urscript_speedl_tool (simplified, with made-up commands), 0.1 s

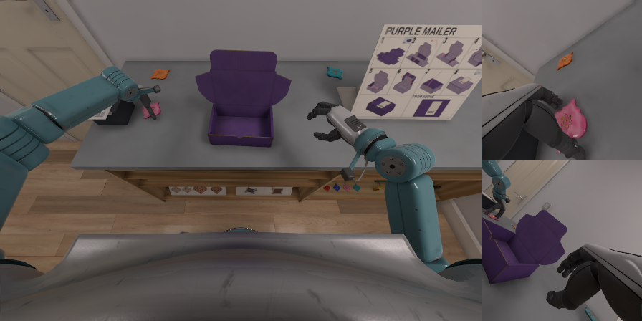R 225 384 314, -24 82 52, -35 -57 74, 41, tips 15 19 124, 21 75 126, 4 75 125. L -382 506 504, 1 100 0, 48 0 -88, 90, tips 15 5 125, 21 -100 126, 4 -99 125. Base. Head 0 63. Camera 1280, 0 89 45, 100 0 0

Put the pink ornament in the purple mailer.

right: speedl(in_tool([0.000, 0.000, 0.000, 0.00, 0.00, 0.00]), a=5)
right: rq_move(147)
right: set_thumb([0.000, 0.000, 0.000])
right: set_index([0.000, 0.000, 0.000])
right: set_middle([0.000, 0.000, 0.000])
left: speedl(in_tool([0.000, 0.000, 0.000, 0.00, 0.00, 0.00]), a=5)
left: rq_move(0)
left: set_thumb([0.003, -0.040, 0.006])
left: set_index([-0.002, 0.026, 0.000])
left: set_middle([-0.001, 0.027, 0.001])
set_base([0.000, 0.000, 0.00])
set_head([0.00, 0.00])
